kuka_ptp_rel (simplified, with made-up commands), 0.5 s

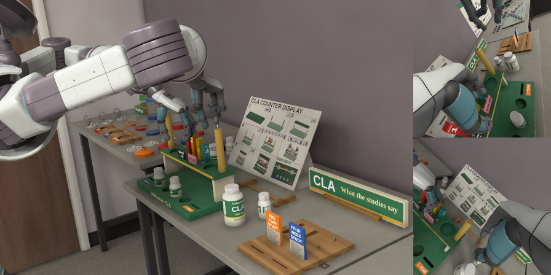R joints 148 60 -121 127 72 -57 58, 637 -193 333, 1 0 -100, 97 26 1, 15, tips 22 34 153, 23 83 155, 9 54 93. L joints 123 49 -107 121 74 -44 30, 629 42 236, 0 -2 -100, -64 77 -2, 56, tips 21 -20 154, 34 -96 155, 9 -96 154. Torso joints 480. Base. Camera -135 -1506 744, 47 83 -29, 85 -52 -10

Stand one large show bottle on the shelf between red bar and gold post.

R: PTP_REL {A1 -0.20, A2 -0.08, A3 -0.09, A4 -0.03, A5 -0.15, A6 0.10, A7 0.11}
L: PTP_REL {A1 2.23, A2 -1.21, A3 1.32, A4 -8.30, A5 -2.51, A6 -6.84, A7 12.50}
L: GRIP(56.5)
SET_torso({t1 1.0})
